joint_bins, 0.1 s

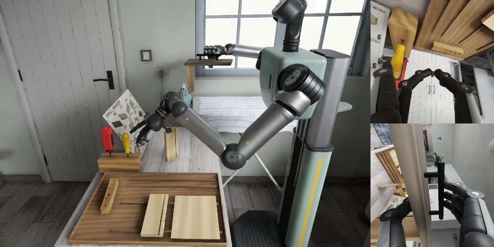R joints 101 115 -94 120 -13 69 86, 377 -342 457, 28 96 -1, 2 1 100, 47, tips 0 -35 145, 23 30 146, 0 30 146, -23 30 146. L joints 40 13 -31 97 -27 -98 -17, 700 157 193, 63 29 -72, -38 93 4, 4, tips 0 13 144, 23 -90 140, 0 -8 147, -23 -87 140. Torso joints 742. Base. Camera 453 1106 725, 4 -91 -42, -100 -4 -2

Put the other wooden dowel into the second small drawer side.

128 128 128 128 128 128 128 66 128 128 128 128 128 128 128 128 128 128 128 128 127 128 128 130 133 129 136 0 128 128 128 128 128 128 128 129 127 128 128 128 128 128 128 128
